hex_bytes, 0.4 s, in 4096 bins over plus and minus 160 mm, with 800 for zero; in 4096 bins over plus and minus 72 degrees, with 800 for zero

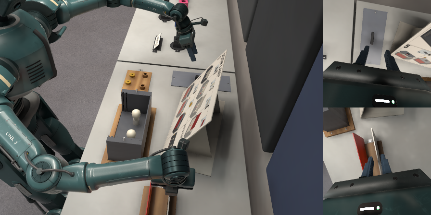R 69 783 523, 3 94 35, 100 1 -9, 22. L 184 769 1191, 40 92 -4, -18 4 -98, 45. Base. Camera 927, 4 67 74, 100 -5 0

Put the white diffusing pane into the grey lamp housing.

73E7EE9B97FD7F9807CD37716C7B0B7F980978D965800800800
